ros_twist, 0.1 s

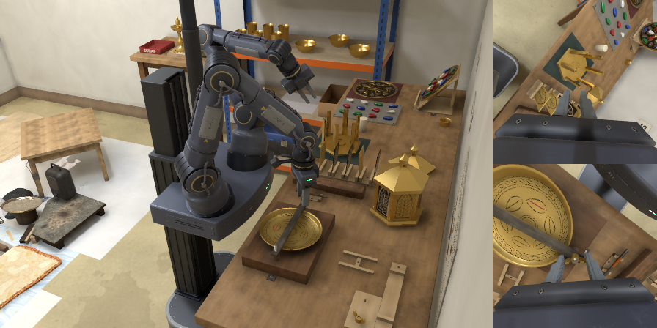R 352 -57 98, 0 0 -100, -60 80 0, 40. L 239 335 255, 40 33 -85, 67 53 52, 19. Base. Camera 726 -1137 971, -39 74 -54, 90 43 -6

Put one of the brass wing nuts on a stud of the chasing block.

right_twist: {linear: {x: -0.004, y: 0.002, z: 0.007}, angular: {x: -0.07, y: -0.04, z: -0.34}}
right_gripper: {position: 0.030}
left_twist: {linear: {x: 0.000, y: 0.000, z: 0.000}, angular: {x: 0.00, y: 0.00, z: 0.00}}
left_gripper: {position: 0.019}
cmd_vel: {linear: {x: 0.000, y: 0.000}, angular: {z: 0.00}}
